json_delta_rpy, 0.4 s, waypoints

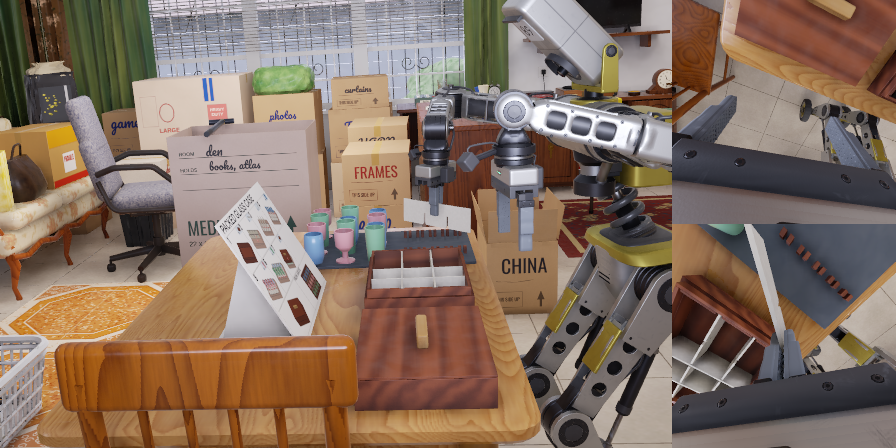R 375 -157 911, 3 -1 -100, -75 -67 -1, 3. L 377 460 1012, 0 0 -100, -3 -100 0, 110. Base. Camera 763 1634 1354, -7 -97 -25, -99 9 -6

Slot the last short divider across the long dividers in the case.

{"right": {"position": {"x": 55.7, "y": 92.5, "z": 0.5}, "rotation": {"roll": -1.3, "pitch": -0.6, "yaw": 28.3}, "grip": 0.00}, "left": {"position": {"x": -0.1, "y": 0.0, "z": 0.0}}, "base": {"forward": -0.1, "left": 0.1, "turn_left": 0.0}}
